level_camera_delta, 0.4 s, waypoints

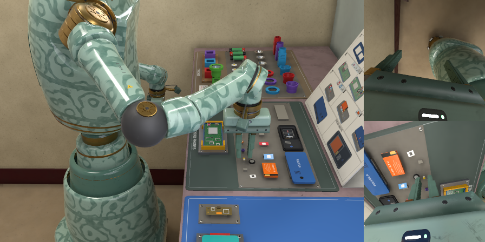R 139 602 841, -1 100 -1, -100 -1 3, 17. L -129 863 1463, -1 100 -1, -3 -1 -100, 110. Base. Camera 1433, -2 51 86, 100 4 0

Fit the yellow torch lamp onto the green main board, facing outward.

R501507501500499500500 L500500500501501499500 B500500500
